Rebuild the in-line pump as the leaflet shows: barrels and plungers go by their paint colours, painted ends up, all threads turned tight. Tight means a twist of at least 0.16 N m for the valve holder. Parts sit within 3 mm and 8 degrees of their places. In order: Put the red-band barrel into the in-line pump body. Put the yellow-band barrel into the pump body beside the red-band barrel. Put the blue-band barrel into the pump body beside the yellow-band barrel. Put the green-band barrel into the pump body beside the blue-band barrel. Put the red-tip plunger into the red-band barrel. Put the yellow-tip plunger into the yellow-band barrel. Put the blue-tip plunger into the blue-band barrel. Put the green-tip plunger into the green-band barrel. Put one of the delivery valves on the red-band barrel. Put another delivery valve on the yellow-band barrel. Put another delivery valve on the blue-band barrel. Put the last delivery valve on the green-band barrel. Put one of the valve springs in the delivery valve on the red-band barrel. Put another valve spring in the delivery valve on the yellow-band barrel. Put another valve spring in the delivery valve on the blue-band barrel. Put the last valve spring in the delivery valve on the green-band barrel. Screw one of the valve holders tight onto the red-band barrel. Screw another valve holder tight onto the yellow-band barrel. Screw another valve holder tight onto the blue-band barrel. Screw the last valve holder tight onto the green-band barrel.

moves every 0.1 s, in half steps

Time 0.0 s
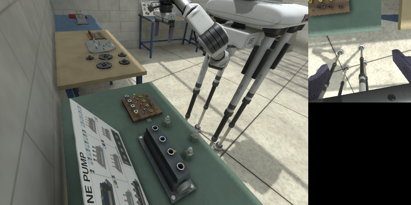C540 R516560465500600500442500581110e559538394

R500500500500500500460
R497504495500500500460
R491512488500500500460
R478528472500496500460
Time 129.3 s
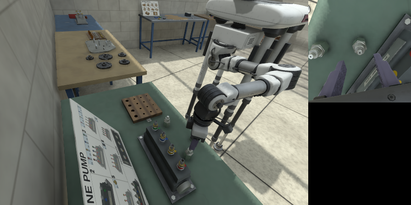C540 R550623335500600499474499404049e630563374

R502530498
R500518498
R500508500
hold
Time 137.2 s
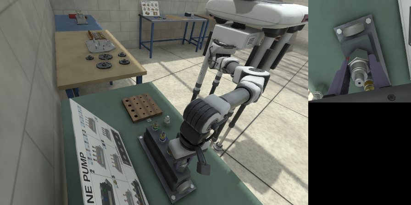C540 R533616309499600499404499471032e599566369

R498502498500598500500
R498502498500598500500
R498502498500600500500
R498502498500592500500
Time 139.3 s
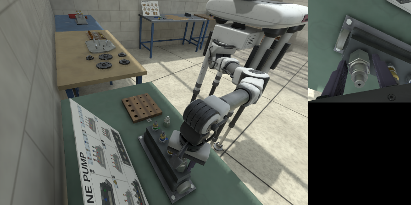C540 R533616309499600499405499532044e599568369

R498500500500394500500
R498500500500392500500
R500500500500394500500
R502500500500394500500
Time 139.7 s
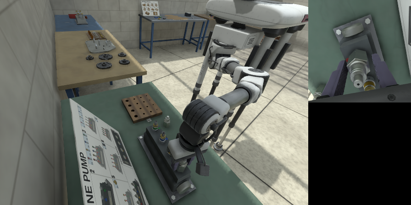C540 R533616309499600499411499454044e599567369

R502500500500392500500
R500500500500392500500
R500500500500394500500
R500500500500394500500
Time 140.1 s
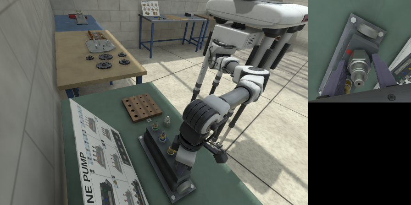C540 R533616309499600499471499404044e599565370

R500500500500394500500
R500500500500394500500
R500500500500392500500
R500500500500392500500
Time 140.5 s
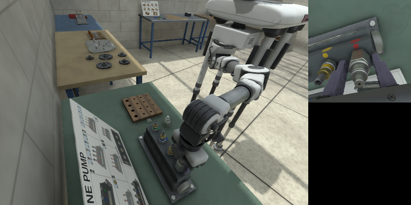C540 R533616309499600499550500413044e599564370

R500500500500394500500
R500500500500394500500
R500500500500392500500
R500500500500392500500
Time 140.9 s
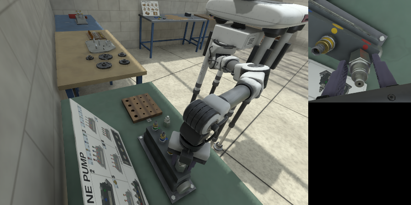C540 R533616308499600499597501476044e598562370

R500500500500394500500
R500500500500394500500
R500498500500394500500
R500498500500394498500
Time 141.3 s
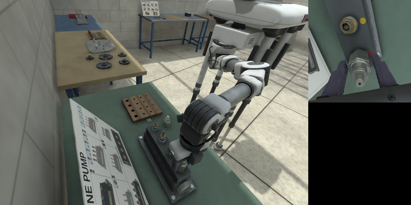C540 R533616308499600499585501553044e598560371

R500500500500392498500
R500502500500392500500
R500500500498394500500
R500498500500410500500
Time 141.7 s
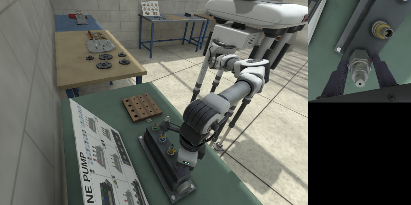C540 R533616308499600499522501597044e598558372

R498500502500450500500
R500500500
R500500500
hold
R500500500500500500476
hold
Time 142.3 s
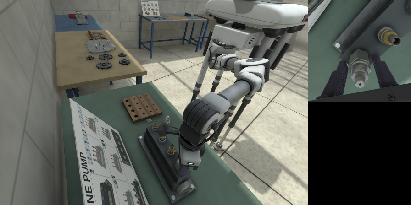C540 R533616309499600499509501600044e597558372

hold
hold
hold
hold
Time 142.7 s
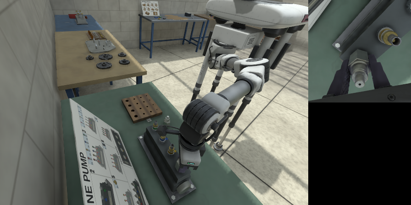C540 R533616309499600499509501600032e597557372

R500500500500518500500
R500500500500558500500
R500500500500592500500
R500500498500604500500
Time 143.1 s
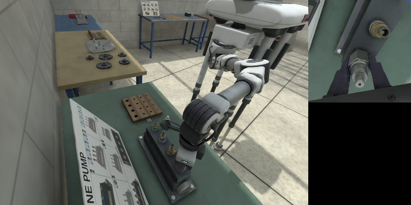C540 R533616309499600499546501589032e598559371

R500500498500606500500
R500500498500608500500
R500500498500608500500
R500500498500606500500
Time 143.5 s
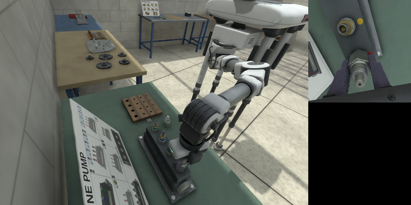C540 R533616309499600499596501528032e598561371

R498500498500606500500
R498500498500606500500
R498500498500606500500
R498500498500606500500
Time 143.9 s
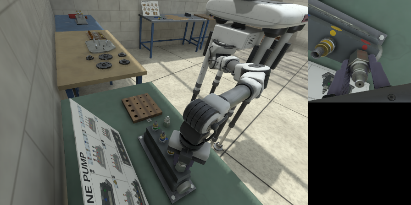C540 R533616309499600499587500451032e599563370

R498500498500608500500
R498500498500608500500
R498500498500606500500
R498500500500606500500
